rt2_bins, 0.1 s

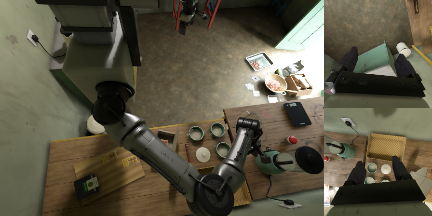R 593 -362 487, 27 -58 -77, -90 -43 0, 67. L 375 424 498, 6 -1 -100, -53 -85 -2, 94. Base. Camera 182 -413 1192, 4 38 -93, 100 -1 4

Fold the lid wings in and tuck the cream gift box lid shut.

0 128 128 128 128 128 128 72 128 128 128 128 128 128 0 130 116 133
